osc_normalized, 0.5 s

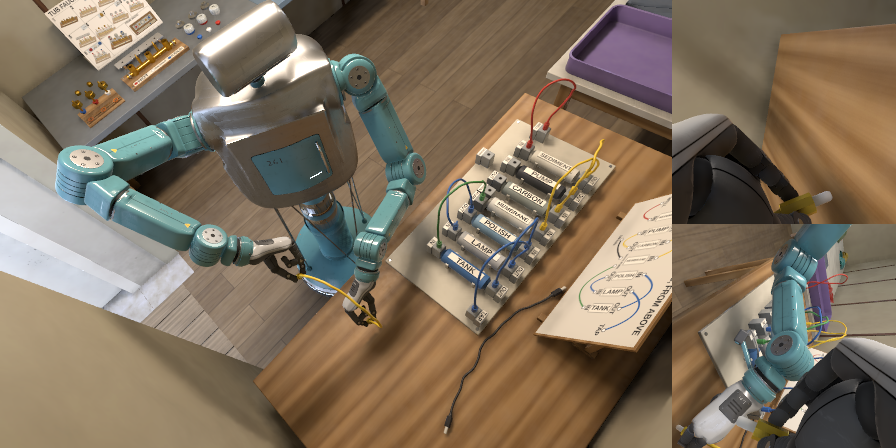R 476 -54 312, 54 25 -80, -44 90 -2, 3, tips 15 34 124, 17 58 125, 6 45 63. L 572 62 84, 55 18 -82, -34 94 -3, 3, tips 15 -33 124, 16 -58 125, 6 -44 68. Base. Camera 861 110 1147, -50 -4 -87, 26 94 -20

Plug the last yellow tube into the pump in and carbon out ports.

[0.124, -0.227, 0.077, 0.150, -0.423, -0.291, 1.00, 0.007, 0.003, -0.005, 0.000, 0.000, 0.000, 0.000, 0.000, 0.000, -0.072, -0.053, 0.671, 0.038, -0.304, -0.342, 1.00, 0.000, 0.000, 0.000, 0.000, 0.000, 0.000, 0.001, -0.008, -0.024, 0.000, 0.000, 0.000]
